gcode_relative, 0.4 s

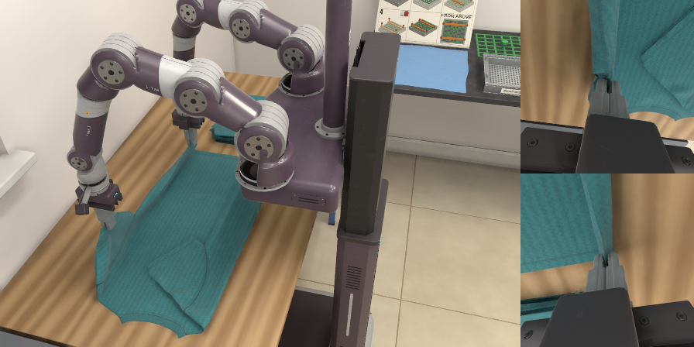R 465 -253 57, 0 0 -100, 100 -1 0, 5. L 476 254 164, -1 0 -100, -100 1 1, 4. Base. Camera -191 1018 1090, 24 -73 -65, -96 -28 -4

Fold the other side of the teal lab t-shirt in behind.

T1 G91 G1 X-5.2 Y0.0 Z2.8 A0.0 B-0.2 C0.0 S4.3
T2 G91 G1 X-5.9 Y0.0 Z2.9 A0.0 B-0.4 C0.0 S3.7
M100 (base) -67.4 0.0 0.0
